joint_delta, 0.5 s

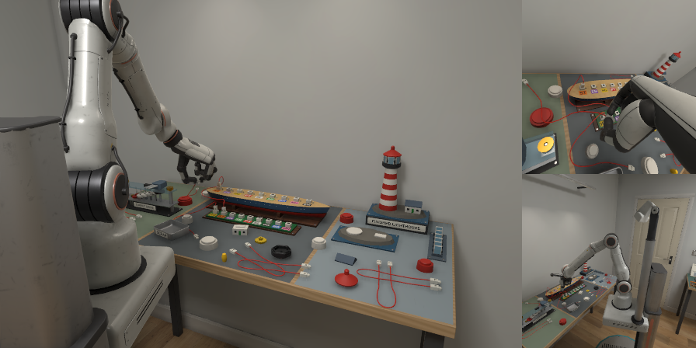R joints -5 13 121 133 -43 -52, 622 -48 132, 16 8 -98, 46 -89 1, 0, tips 25 52 154, 26 80 156, 9 64 89, -15 61 80, -31 59 72. Torso joints 554. Base. Camera -574 -410 534, 95 11 -29, 11 -99 -2

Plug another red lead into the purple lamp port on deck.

R507503573380519668500t501505498i501494497m500500500r500500500l501499500 B500500500
